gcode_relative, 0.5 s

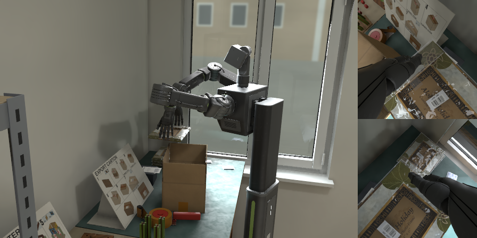R 447 102 1151, -15 61 -78, 35 -70 -62, 30, tips 58 74 73, 27 112 89, 5 120 94, -18 114 90, -40 96 78. L 406 198 1150, 31 -56 -77, 23 -74 63, 28, tips 51 -79 71, 27 -116 86, 5 -122 93, -18 -116 87, -40 -98 76. Base. Camera -764 1663 1714, 57 -77 -26, -80 -60 2

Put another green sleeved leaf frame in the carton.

T1 G91 G1 X-0.5 Y0.1 Z-0.4 A0.1 B0.1 C0.2 S14.9
T1 M100 (ring) 0.0 -1.5 1.1
T2 G91 G1 X-1.4 Y-0.4 Z0.5 A0.0 B0.0 C0.0 S12.6
